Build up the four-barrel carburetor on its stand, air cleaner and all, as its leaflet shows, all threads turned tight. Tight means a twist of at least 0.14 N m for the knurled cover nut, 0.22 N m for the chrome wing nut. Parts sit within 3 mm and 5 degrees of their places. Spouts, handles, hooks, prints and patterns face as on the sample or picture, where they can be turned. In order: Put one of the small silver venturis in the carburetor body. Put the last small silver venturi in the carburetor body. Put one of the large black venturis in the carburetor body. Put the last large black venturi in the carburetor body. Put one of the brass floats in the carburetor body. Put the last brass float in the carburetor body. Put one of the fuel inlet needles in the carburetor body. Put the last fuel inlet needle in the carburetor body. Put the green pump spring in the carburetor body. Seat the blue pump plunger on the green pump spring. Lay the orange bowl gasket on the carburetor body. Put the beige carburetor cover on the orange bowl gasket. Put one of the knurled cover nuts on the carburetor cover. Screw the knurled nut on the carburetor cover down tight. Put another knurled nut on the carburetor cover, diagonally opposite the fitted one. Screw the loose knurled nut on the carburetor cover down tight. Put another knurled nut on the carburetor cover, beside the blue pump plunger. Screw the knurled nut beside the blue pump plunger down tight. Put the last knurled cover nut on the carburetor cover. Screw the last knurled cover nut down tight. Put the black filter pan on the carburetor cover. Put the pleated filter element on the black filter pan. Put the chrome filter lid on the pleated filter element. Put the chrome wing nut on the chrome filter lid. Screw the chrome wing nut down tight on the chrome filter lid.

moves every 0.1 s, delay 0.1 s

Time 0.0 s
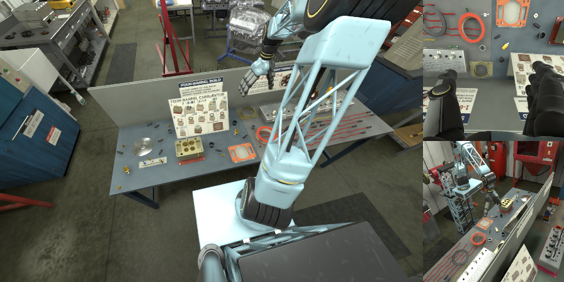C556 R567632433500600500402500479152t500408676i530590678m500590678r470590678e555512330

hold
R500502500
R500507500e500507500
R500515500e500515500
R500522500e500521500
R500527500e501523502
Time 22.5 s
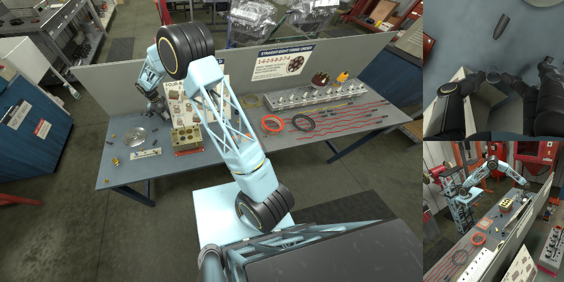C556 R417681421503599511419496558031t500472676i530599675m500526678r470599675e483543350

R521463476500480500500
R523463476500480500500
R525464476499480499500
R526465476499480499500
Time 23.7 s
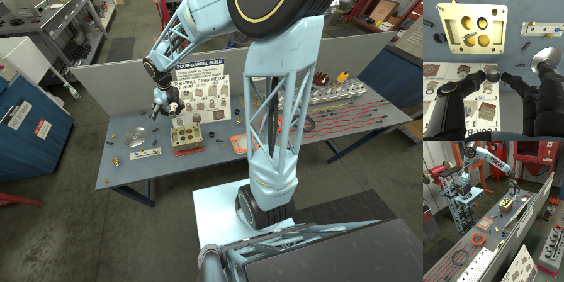C556 R446638392493599510403496477031t500472676i530598675m500526678r470598675e523508319

R528467476499480499500
R529471476499479500500
R530483474499479500500
R531497473499480500500
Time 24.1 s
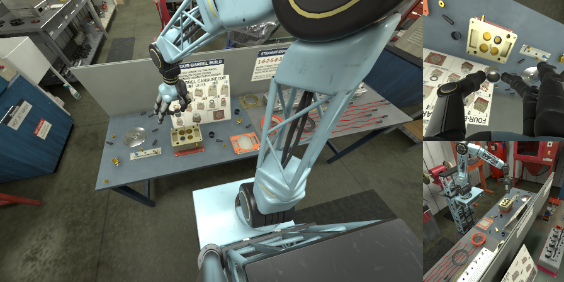C556 R457625382491599508413496450031t500472676i530598675m500526678r470598675e532502301

R524519479499480499500
R515536488499480499500
R507547496499480499500
R503548499499480500500
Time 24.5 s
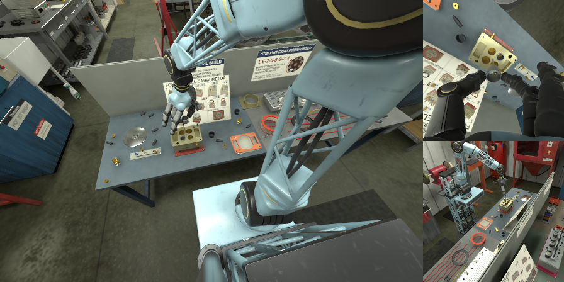C556 R467631374490599505431497427031t500472676i530598675m500526678r470598675e534500293

R501546499500480500500
R500543500500481500500
R500536500500485500500
R501528500500491501500
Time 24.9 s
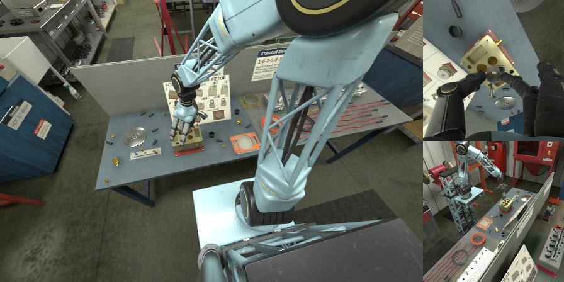C556 R468650373489599501454496411031t500472676i530598675m500526678r470598675e533504309

R501518500501496501500
R500510500
R500504500
hold
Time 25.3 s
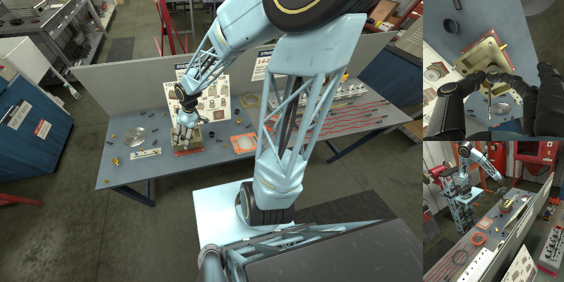C556 R467659373489599501462496407031t500472676i530598675m500526678r470598675e532506317

hold
hold
R500500500
R500502499
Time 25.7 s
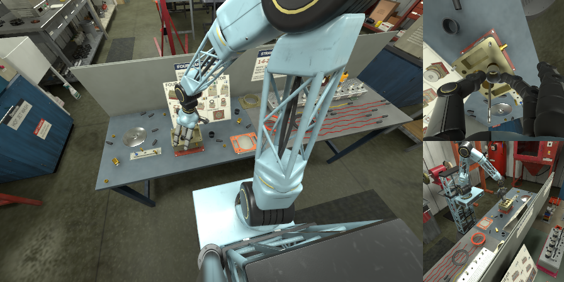C556 R468659373489599501462496407031t500472676i530598675m500526678r470598675e532506317

R501504499
R501506500500500501500
R501506500
R501506500
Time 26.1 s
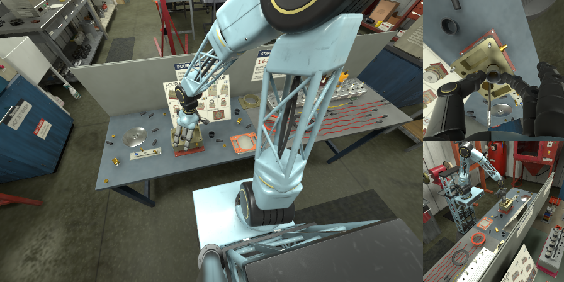C556 R468661373488599501462496407031t500472676i530598675m500526678r470598675e532507318

R500506500
R500506500
R500504500
hold
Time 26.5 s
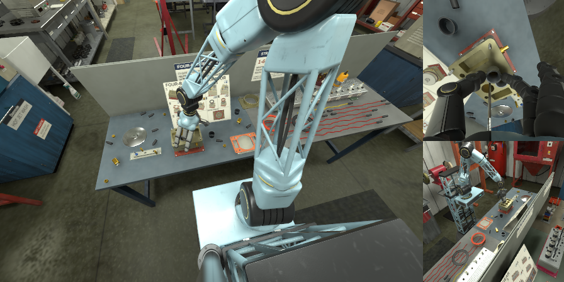C556 R468663373488599501462496407031t500472676i530598675m500526678r470598675e532507320

hold
hold
R500500500t500505499m500492498
Rt500501500m500499500
Rt500499500m500501500
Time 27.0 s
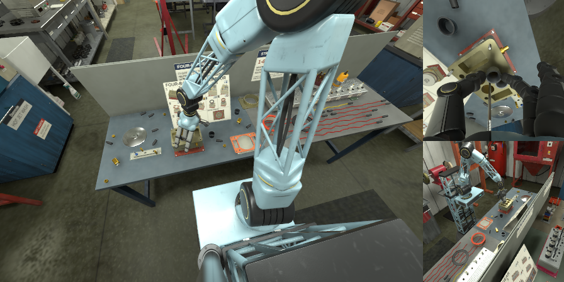C556 R468664373488599501462496407031t500472676i530598675m500526678r470598675e532508320

hold
Rt500499500m500500499
Rt500499500m500501500
Rt500497500m500502500
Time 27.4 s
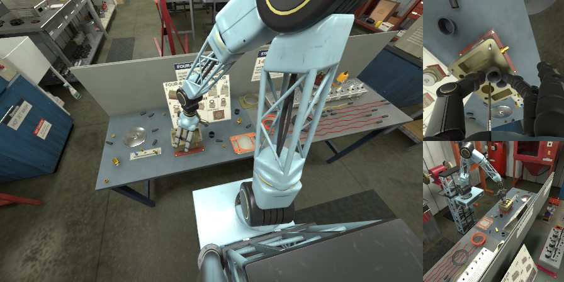C556 R468664373488599501462496407034t500470676i530598675m500528678r470598675e532508320

Ri500512493r500512493
Ri500515491r500515491
Ri500515490m500501500r500515490
Ri500513491r500513491
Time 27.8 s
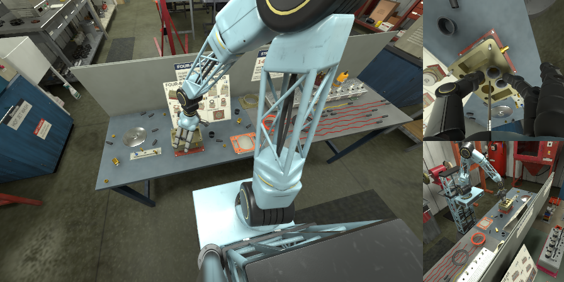C556 R468664373488599501462496407039t500468676i530609669m500530678r470609669e532508320

Ri500512491r500512491
Ri500510492r500510492
hold
Ri500503497r500503497
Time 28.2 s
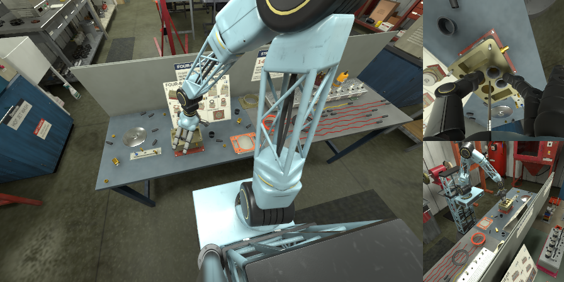C556 R468664373488599501462496407039t500467676i530622660m500530678r470622659e532508320

R500496500500502500500i500502498r500502498
R500490500500507499500i500502498
R500479501500512499500i500504497r500503497
R499467502500516499500
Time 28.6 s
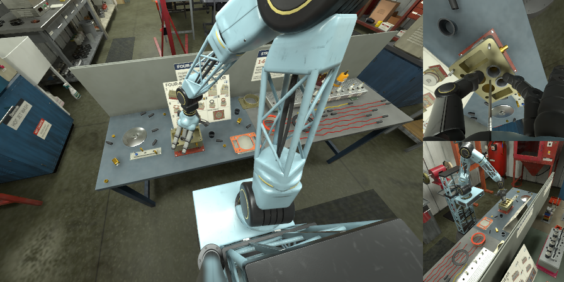C556 R468662373488599501458496409039t500467676i530622660m500530678r470622659e531507318

R500456503499519499500t500497500i500502498m500504500
R499448503499520499500t500494500m500506500r500504496
R499443504499519499500
R499441504499519499500
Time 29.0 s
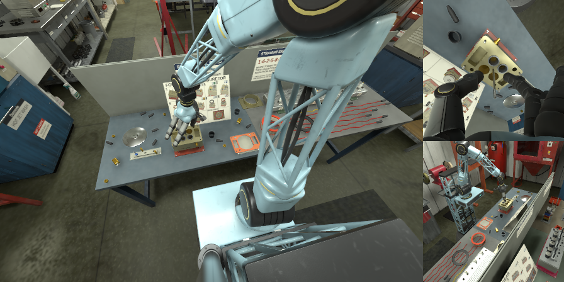C556 R468643374490599504434496425046t500464676i530625657m500534678r470622659e533501300

R499442505499519499500
R499442505499520499500
R499442505499520499500
R499441504499520499500
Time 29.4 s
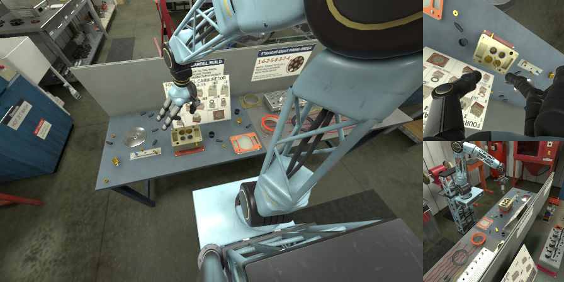C556 R467621376492600505418496442051t500462676i530625657m500536678r470622659e534500289

R501443508499519499500
R505446513498519499500
R515463523498519500500
R526488535499520500500
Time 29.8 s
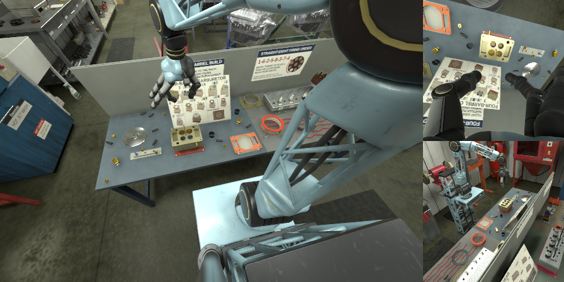C556 R468595380494600506405496470051t500462676i530625657m500536678r470622659e535499283

R533511543499520499500
R534521545499520499500
R534524543499519500500
R535524542499519500500
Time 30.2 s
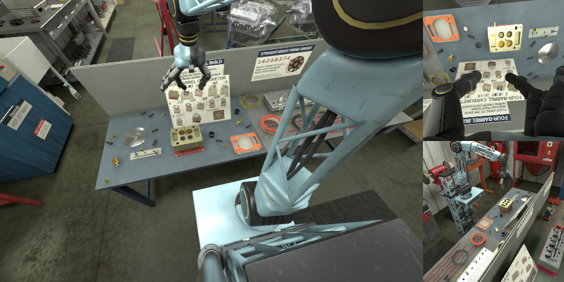C556 R480598394496600506400496495051t500462676i530625657m500536678r470622659e536500291

R535525542499519500500
R534525542500520500500
R535523541500520500500
R538520540500519500500e509509533
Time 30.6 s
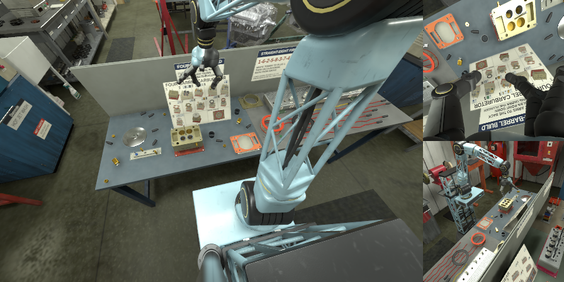C556 R494608411497600504403496523051t500462676i530625657m500536678r470622659e537503305

R542517538500519500500
R546512534500519500500
R549507530500519500500
R551504528500520500500
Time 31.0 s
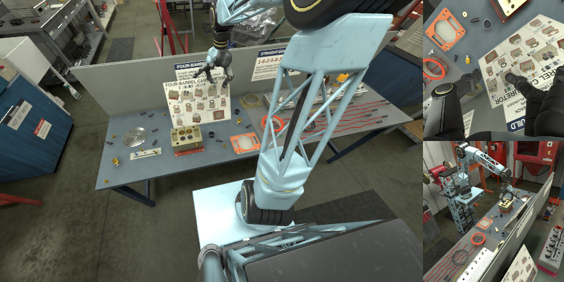C556 R510615426498600504413496548051t500462676i530625657m500536678r470622659e540506318

R553503527500520500500
R553503526500519500500
R552505526500519500500
R551508527500519500500
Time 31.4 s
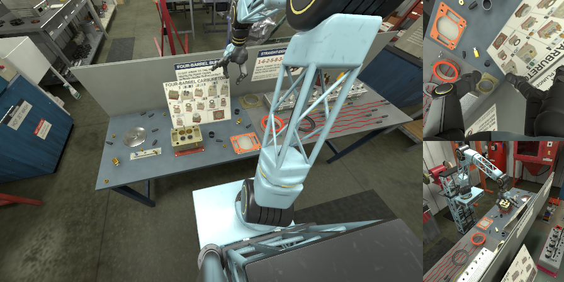C556 R532617437499600504429496571051t500462676i530625657m500536678r470622659e545510326

R544519524500520501500
R531535517500520501500
R516550509500517500500
R504556503500511500500
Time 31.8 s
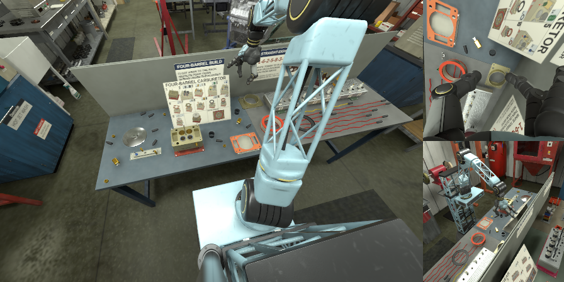C556 R551627447498600503455496589051t500462676i530625657m500536678r470622659e549516338

R496558499500506500500
R495558498
R494558499
R494555499
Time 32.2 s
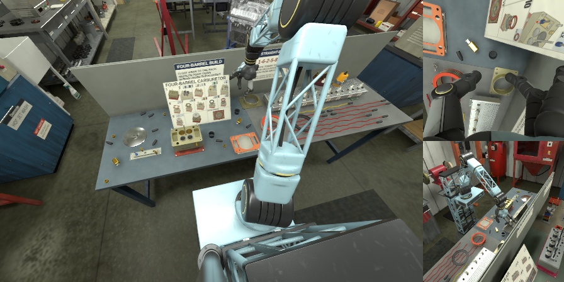C556 R550648447498600503463497593051t500462676i530625657m500536678r470622659e549521345

R495548499
R497539499
R498528499
R499518499
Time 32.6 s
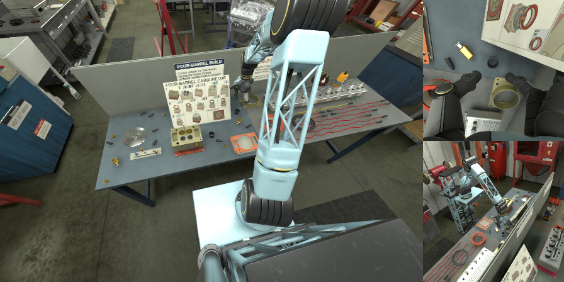C556 R548668447498600503462497592051t500462676i530625657m500536678r470622659e549527354

R499509499
hold
hold
hold
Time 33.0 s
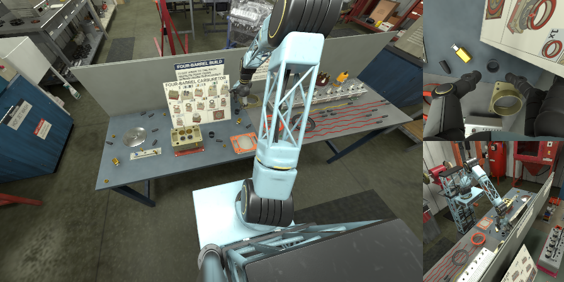C556 R548673447498600503462497592051t500462676i530625657m500536678r470622659e549529356

hold
R500505500
R500511500
R501520501
R501526501
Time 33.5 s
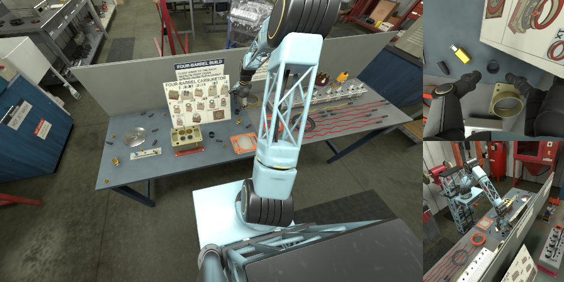C556 R548676447498600503462497592051t500462676i530625657m500536678r470622659e549530357

R500528500
R500523500
R500516500
R500509500
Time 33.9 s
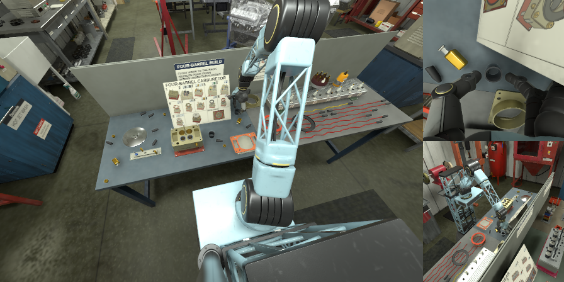C556 R548687447498600503462497592051t500462676i530625657m500536678r470622659e550536363

R500504500
hold
R500500500t500502500m500498500r500503497
Rt500506500m500495500
hold
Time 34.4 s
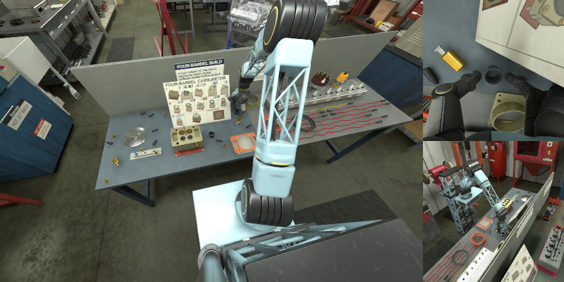C556 R548688447498600503462497592050t500462676i530625657m500535678r470622660e550536364

Rt500506500m500495500r500503497
Rt500506500m500495500
Rt500506500m500495500
Rt500501500m500499500
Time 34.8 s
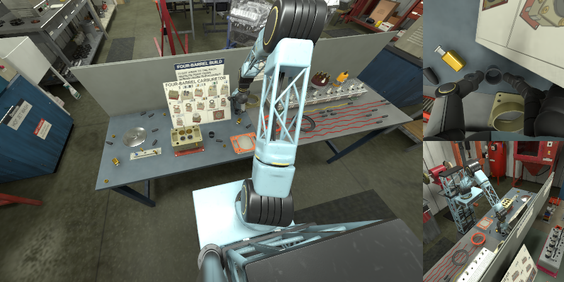C556 R548688447498600503462497592039t500468676i530625657m500530678r470621661e550536364

Rt500504498i500498502m500493498r500503498
Rt500507497i500493506m500487496r500499501
Rt500510497m500484495r500494505
Ri500493506r500492506
Ri500492506r500491507
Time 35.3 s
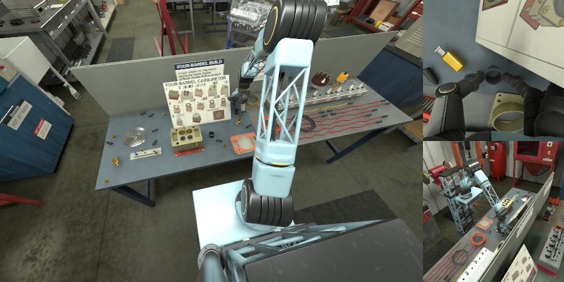C556 R548688447498600503462497592036t500469676i530620661m500529678r470620661e550536364

Ri500492506r500492505
Ri500492506r500492505
Ri500492505r500493505
R500499500r500492505
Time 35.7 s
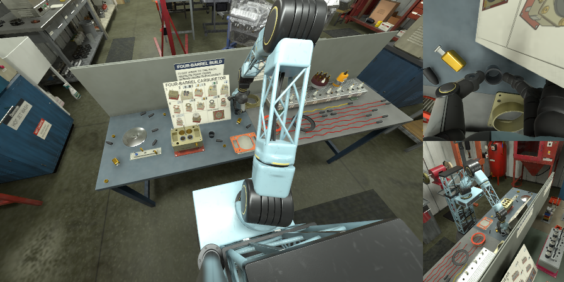C556 R548688447498600503462497592036t500470676i530611668m500529678r470609669e550536364

R500493500i500497502
R501485500i500496502r500499500
R502472500i500495502r500499500
R502462500i500497501r500499500
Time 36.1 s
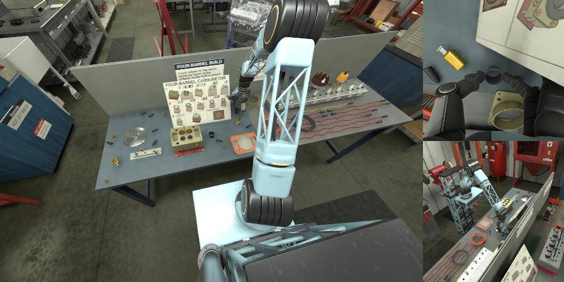C556 R548684447498600503462497592036t500470676i530604672m500529678r470603673e550533361

R502451500i500496502r500496502
R502445501i500494503r500496502
R503442501i500494503r500496502
R503443501
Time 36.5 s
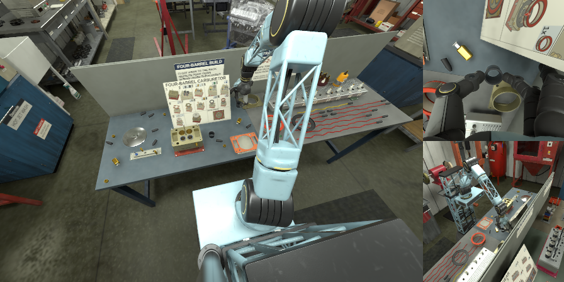C556 R549667447498600504462496592036t500470676i530600674m500529678r470600674e550527353

R503443501
R502443501i500498500r500498501
R502442500
R500444497
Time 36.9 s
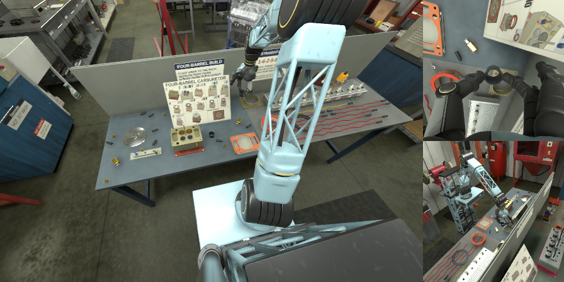C556 R550643447498600504462496592036t500470676i530595676m500529678r470597676e549519343

R494453485
R487466470500499500500
R480485457500495500500
R476501451499491500500
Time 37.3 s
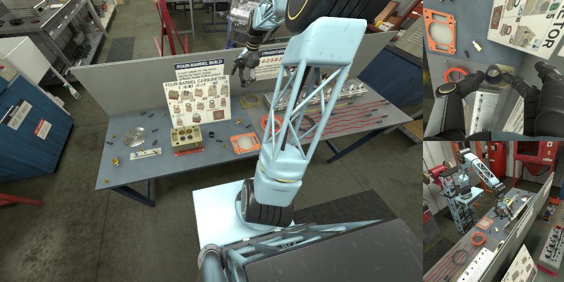C556 R548624441498600504462496592036t500470676i530594676m500529678r470596676e547512331

R475512450499486499500
R475513450499482499500
R474511450499481500500
R471510452499481501500
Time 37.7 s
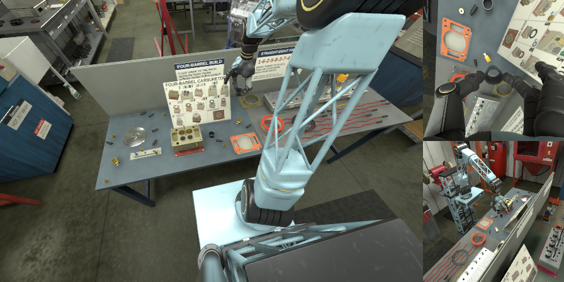C556 R537627419499600503443496582036t500470676i530594676m500529678r470596676e543504312

R464507458499480501500
R457502464500480500500
R451497473500480500500
R448494479499481500500
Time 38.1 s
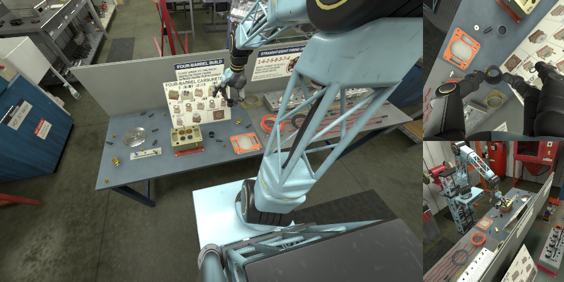C556 R523629404497600503424496565036t500470676i530594676m500529678r470596676e541502303

R446493484499481500500
R445492485499481500500
R445492484500480501500
R445492484500480501500
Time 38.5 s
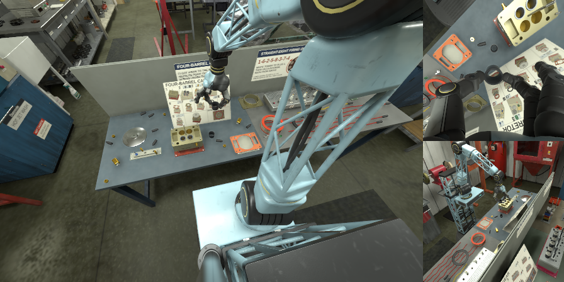C556 R501627397498600502409497542036t500470676i530594676m500529678r470596676e537501300

R445492485500481501500
R445492485499481501500
R445493485499481501500
R447496484500480500500
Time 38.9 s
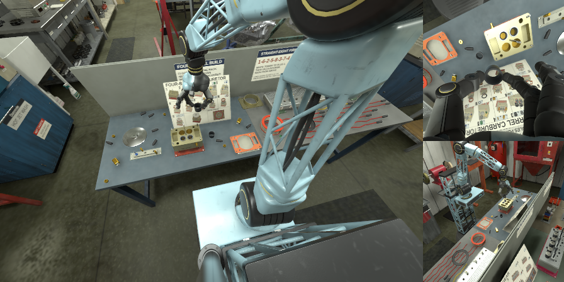C556 R479624390497600501401497516036t500470676i530594676m500529678r470596676e534502301

R451509485500480500500
R459525486500481501500e491508527
R474542492499481501500e492511532
R488552495500481501500e493512533
